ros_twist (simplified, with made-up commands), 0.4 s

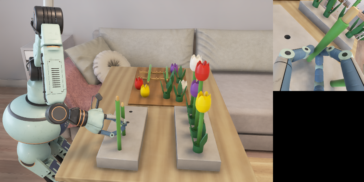R 402 -314 100, 85 36 -39, 38 -92 -1, 9, tips 0 -18 146, 8 6 144, -7 6 144. Base. Camera 533 -1145 665, -8 89 -45, 100 8 -1

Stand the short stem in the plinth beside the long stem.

twist: {linear: {x: -0.002, y: 0.000, z: 0.004}, angular: {x: 0.00, y: 0.00, z: 0.00}}
gripper: {position: 0.016}
thumb: {thumb_x: 0.000, thumb_y: -0.053, thumb_z: 0.021}
index: {index_x: 0.027, index_y: 0.034, index_z: 0.016}
middle: {middle_x: -0.016, middle_y: 0.029, middle_z: 0.010}
cmd_vel: {linear: {x: 0.000, y: 0.000}, angular: {z: 0.000}}
